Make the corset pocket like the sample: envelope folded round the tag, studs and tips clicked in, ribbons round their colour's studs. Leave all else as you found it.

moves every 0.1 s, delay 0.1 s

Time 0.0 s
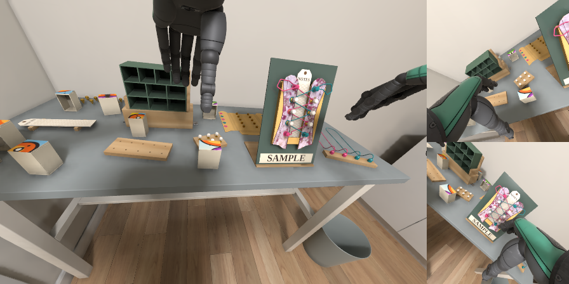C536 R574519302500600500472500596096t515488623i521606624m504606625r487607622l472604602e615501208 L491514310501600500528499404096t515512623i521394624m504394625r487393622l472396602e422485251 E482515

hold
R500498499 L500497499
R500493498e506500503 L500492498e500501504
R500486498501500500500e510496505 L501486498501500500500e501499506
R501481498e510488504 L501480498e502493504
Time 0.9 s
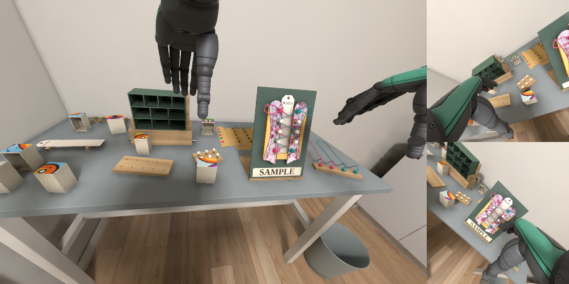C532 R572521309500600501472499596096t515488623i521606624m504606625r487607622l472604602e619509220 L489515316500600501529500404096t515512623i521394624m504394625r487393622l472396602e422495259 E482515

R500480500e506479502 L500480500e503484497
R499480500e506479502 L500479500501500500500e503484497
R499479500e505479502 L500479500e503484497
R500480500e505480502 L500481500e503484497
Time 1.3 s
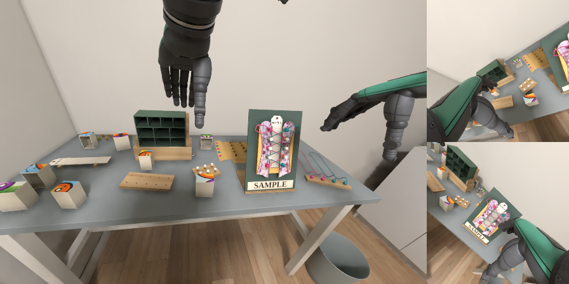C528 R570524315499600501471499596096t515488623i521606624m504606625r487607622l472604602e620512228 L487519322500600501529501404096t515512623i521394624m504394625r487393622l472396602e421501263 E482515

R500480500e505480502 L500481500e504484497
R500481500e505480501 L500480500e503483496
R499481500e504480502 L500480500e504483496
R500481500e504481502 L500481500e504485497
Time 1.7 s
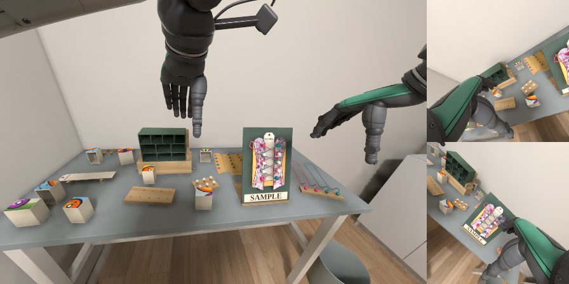C525 R568528321500600501471499596096t515488623i521606624m504606625r487607622l472604602e620515235 L485522327500600501529501404096t515512623i521394624m504394625r487393622l472396602e421505266 E482515

R500480500e504481503 L499481500e504485497
R500480501e504480503 L499480501e504484497
R499479501e503479503 L500479501499500500500e504483497
R499479500e503480504 L500480500e505484497
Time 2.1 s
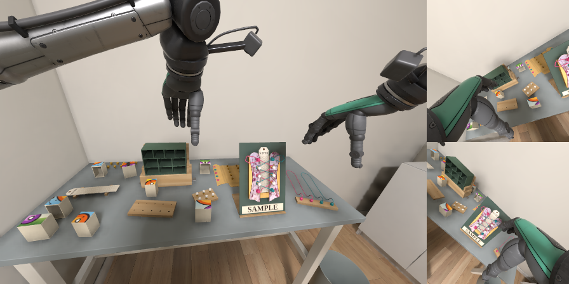C523 R566531327500600501470499596096t515488623i521606624m504606625r487607622l472604602e620518242 L483525332500600500530500404096t515512623i521394624m504394625r487393622l472396602e421510270 E482515

R499478500e503481505 L500479501e505485498
R500478501e502480505 L500478501e505486498
R500480501499500500500e502480504 L499480501e505487498
R500484501e502481503 L499484501e504490499
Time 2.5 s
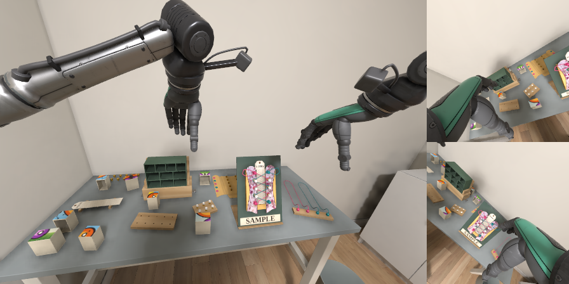C520 R565533332499600500470499595096t515488623i521606624m504606625r487607622l472604602e620522248 L481528337500600500530500405096t515512623i521394624m504394625r487393622l472396602e422515274 E482515

R499488501e502483500 L499488501e503494500
R499493501e501490500 L500494501e504501502
Le503506503
L500501501499500500500
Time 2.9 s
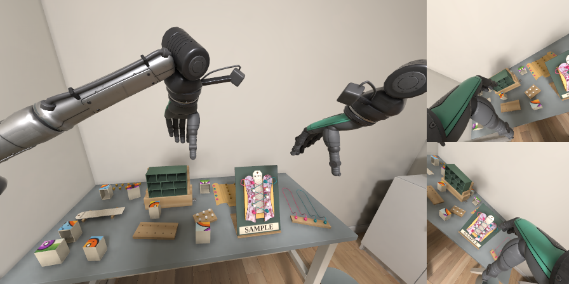C519 R564537334500600500470500595096t515488623i521606624m504606625r487607622l472604602e619523251 L480532340500600500530500405096t515512623i521394624m504394625r487393622l472396602e423522277 E482515

hold
L500498499
hold
B501500500
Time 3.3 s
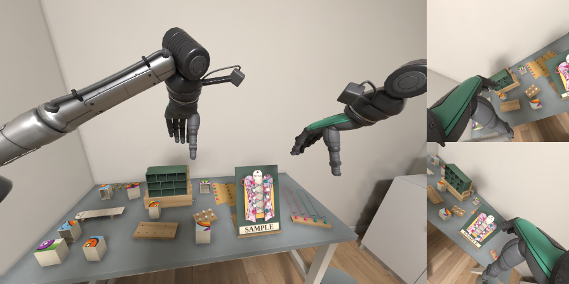C519 R564536334499600500470500595096t515488623i521606624m504606625r487607622l472604602e619523251 L480531340500600499530499405096t515512623i521394624m504394625r487393622l472396602e423522276 E482515

B507501500
B517503500
B526504500
B531505500
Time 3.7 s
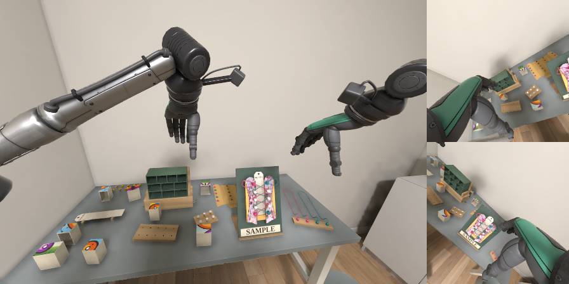C519 R564536334499600501470499595096t515488623i521606624m504606625r487607622l472604602e619523252 L480531340500600500530500405096t515512623i521394624m504394625r487393622l472396602e422522278 E482515

L497501505 B533505500
B532505500
B528505500
B521504500
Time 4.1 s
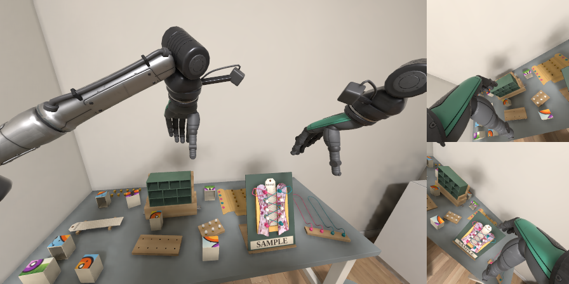C519 R564536334500600500470500595096t515488623i521606624m504606625r487607622l472604602e620523250 L480531340500600499530499405096t515512623i521394624m504394625r487393622l472396602e423521276 E482515

B512502500
hold
hold
hold
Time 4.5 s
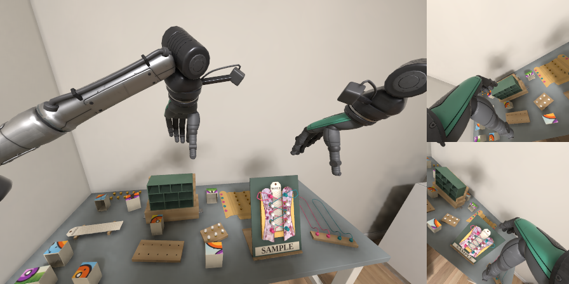C519 R564536334500600500470500595096t515488623i521606624m504606625r487607622l472604602e620523251 L480531340500600499530499405096t515512623i521394624m504394625r487393622l472396602e423521276 E482515

hold
hold
hold
hold
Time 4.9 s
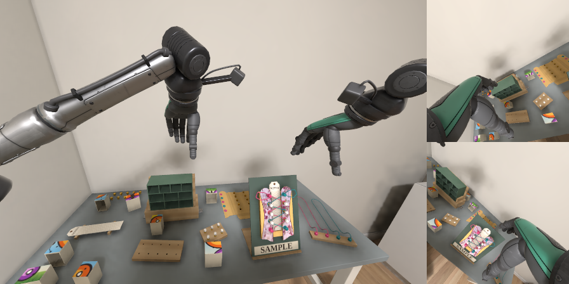C519 R564536334500600500470500595096t515488623i521606624m504606625r487607622l472604602e620523251 L480531340500600499530499405096t515512623i521394624m504394625r487393622l472396602e423521276 E482515

hold
hold
E506509
E521532
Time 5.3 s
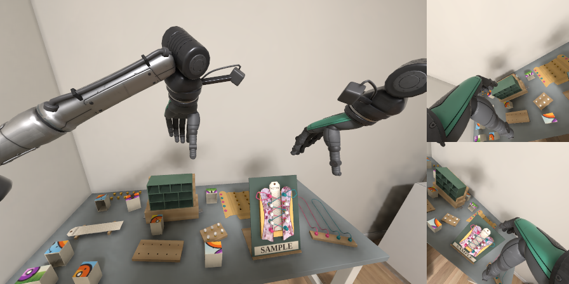C520 R564536334499600500471500596096t515488623i521606624m504606625r487607622l472604602e619523251 L481531340500600499529499404096t515512623i521394624m504394625r487393622l472396602e423521277 E483515

E542563
L500500500 E558586
E561591
E549573
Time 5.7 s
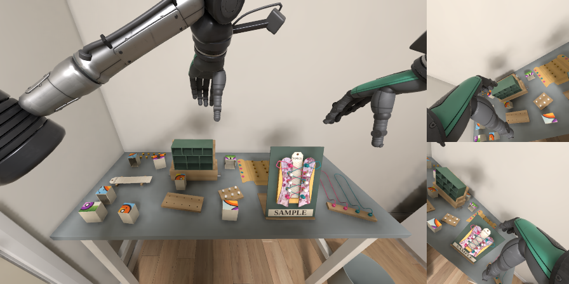C537 R585529321499600500490500600096t515488623i521606624m504606625r487607622l472604602e622516228 L504524344500600499510499400096t515512623i521394624m504394625r487393622l472396602e435514293 E494533

hold
hold
hold
hold
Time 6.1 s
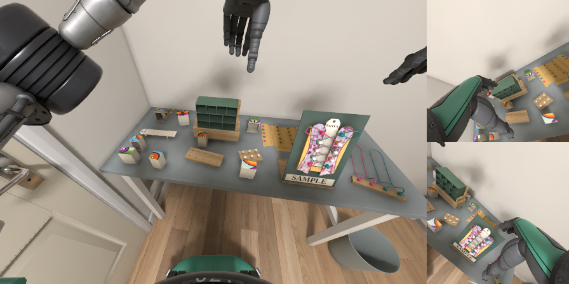C546 R593526314500600500500500600096t515488623i521606624m504606625r487607622l472604602e621513217 L515521344500600499500499400096t515512623i521394624m504394625r487393622l472396602e442511301 E500541

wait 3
Lm500501500
Li498500500m500512501r500507501l500501501
Li496500500m500543488r500533498l502518507
Li495500500m501557464r502561474l505549500
Lm502541455r502553453l507561474
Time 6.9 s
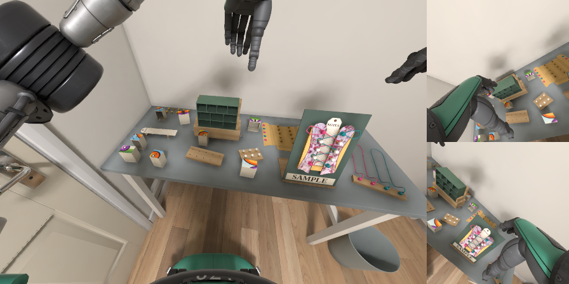C546 R594526314500600500501500600096t515488623i521606624m504606625r487607622l472604602e621513217 L516521344500600499499499400086t515512623i518394624m504427619r487418621l473409608e442511301 E500541

Li498500500m502517467r504527453l505541452
Lm501504487l503514463
Lm500502493r500501492l500500482
Lr500500498
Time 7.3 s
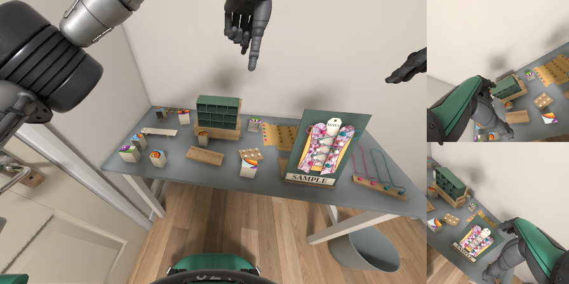C546 R593526314500600500501500600096t515488623i521606624m504606625r487607622l472604602e621513217 L516521344500600499499499400072t515512623i515395624m506456578r490460570l479462564e442511301 E500541

L497503501t500495501i500505501m500500497r500500496l500499497
L493509504t500490502i500510502e488501501
L486521508t500488501i500512501e476499500
L477536513500501500500t500489499i500513494e467504499
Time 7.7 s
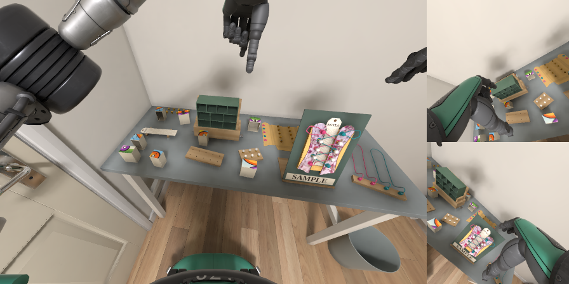C546 R593526314499600500501500600096t515488623i521606624m504606625r487607622l472604602e621513217 L514524346500600500499500400061t515505625i515403625m506456574r490460566l478461560e437511301 E500541

L469547516t500490494i500511490e460519499
L465549519500501500500t500489487i500505492e463529499
L463545521500501500500t500496494i500504493e465526496
L460543522500502500500t500497493i500503495e465528493
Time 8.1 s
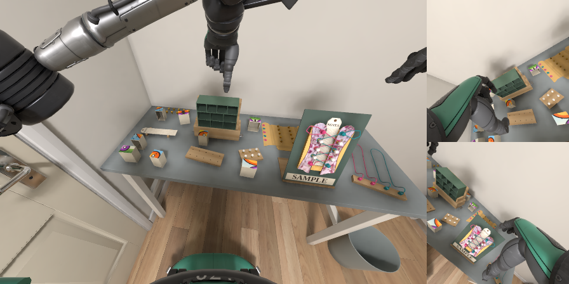C546 R594526314499600500501500600096t515488623i521606624m504606625r487607622l472604602e621513217 L501543353500600500498500400038t516489616i515416616m506456574r490460566l478461560e421521301 E500541

L457539523t500497497i500503498e465529490
L455536524500501500500t500493497i500505500m500500498r500499498l501500498e468524488
L454534525500501500500t499500498i499500499m500501500r500499500l501500500e470519486
L454533525500502500500i500498499m500500501r500500501e473516485
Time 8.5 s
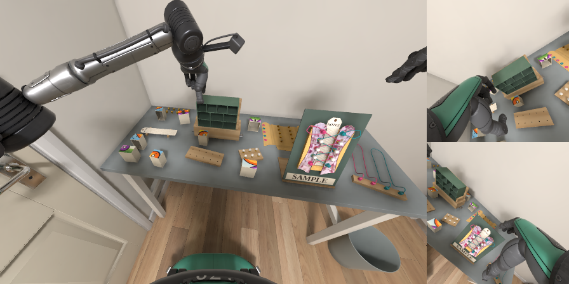C546 R594526314499600500501500600096t515488623i521606624m504606625r487607622l472604602e621513217 L482560363500600499496499400031t516485612i515421613m506456573r490460565l479461559e407531296 E500541

L454533525m500500501l500500501e476515485
L453534525501501500500t500501500i500499500e479513486
L453534526501502500500
L453533526
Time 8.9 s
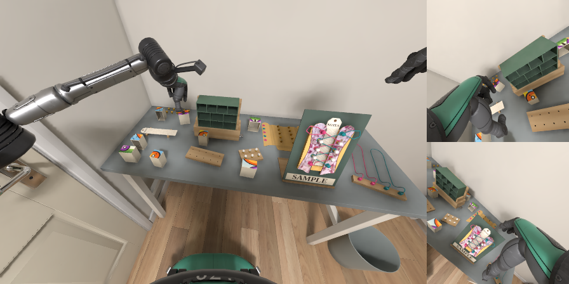C546 R594526314500600500501500600096t515488623i521606624m504606625r487607622l472604602e621513217 L462574374500600500493499400035t515488611i515419612m506457574r490460566l479461560e399537290 E500541

L454533525500501500500
L454534525500501500500
L455534525501502500500
L455535525
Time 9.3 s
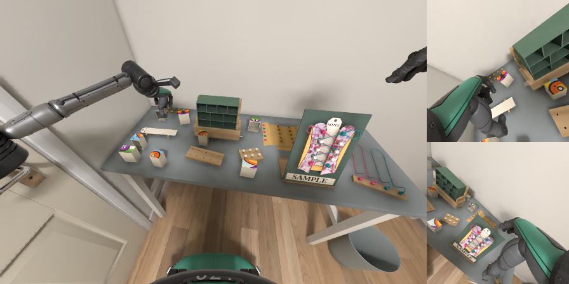C546 R594526314500600500501500600096t515488623i521606624m504606625r487607622l472604602e621513217 L442589385500600499491499400035t515488611i515419612m506457574r490460566l479461560e396542288 E500541

L456537524501501500500
L458539523500501500500
L466540520
L478542513501501500500
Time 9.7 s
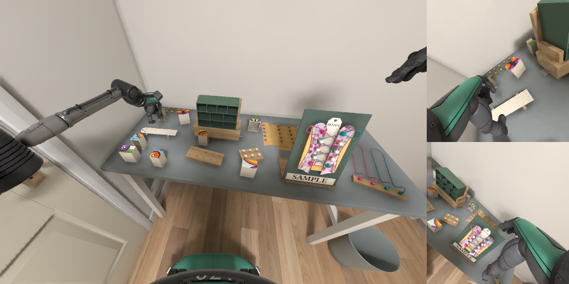C546 R594526314500600500501500600096t515488623i521606624m504606625r487607622l472604602e621513217 L424605395500600499489499401035t515488611i515419612m506457574r490460566l479461560e402548290 E500541

L490536507
L497519503
hold
hold
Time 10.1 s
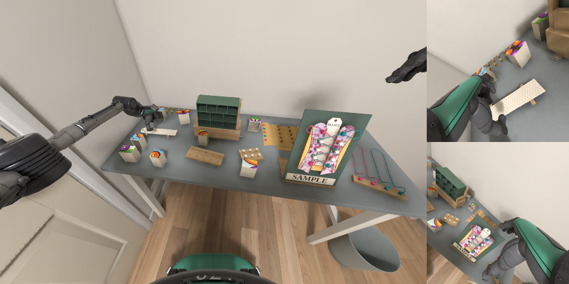C546 R594526314500600500501500600096t515488623i521606624m504606625r487607622l472604602e621513217 L419617398500600500488500401035t515488611i515419612m506457574r490460566l479461560e407552292 E500541

hold
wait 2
L501499500
L501499500
hold
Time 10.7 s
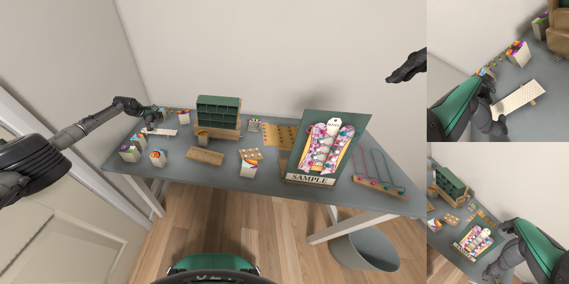C546 R594526314500600500501500600096t515488623i521606624m504606625r487607622l472604602e621513217 L419617398500600500488500401035t515488611i515419612m506457574r490460566l479461560e407552292 E500541

hold
L499517501
L498533502
L499534501
L500522501
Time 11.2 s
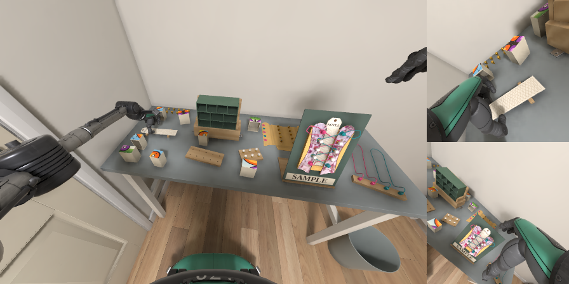C546 R593526314500600500501500600096t515488623i521606624m504606625r487607622l472604602e621513217 L419626398500600500488500401035t515488611i515419612m506457574r490460566l479461560e414556294 E500541

L500511500
hold
L499500500500500500500
hold
